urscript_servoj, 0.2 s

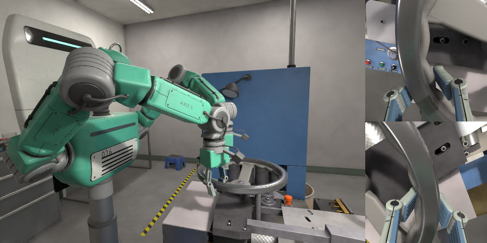R joints 129 13 50 90 -49 -66 93, 527 -93 1149, 3 1 -100, -62 -78 -3, 20. L joints 139 6 34 92 -30 -58 64, 518 132 1150, -1 -1 -100, 39 -92 0, 23. Torso joints 411. Base. Camera 642 -699 1444, -33 93 -13, 94 33 -4
servoj([2.2585, 0.2348, 0.8803, 1.5767, -0.8597, -1.1462, 1.6291]) # right
rq_move(211) # right
servoj([2.4333, 0.1007, 0.5874, 1.6067, -0.5163, -1.0198, 1.1101]) # left
rq_move(204) # left
set_torso([0.411])
set_base([0.000, 0.000, 0.0000])

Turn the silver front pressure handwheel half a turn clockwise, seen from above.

servoj([2.3067, 0.1805, 0.8516, 1.6206, -0.7905, -1.1202, 1.8538]) # right
rq_move(255) # right
servoj([2.3688, 0.1272, 0.6124, 1.5075, -0.5853, -1.0844, 0.8804]) # left
rq_move(255) # left
set_base([0.000, 0.000, 0.0002])
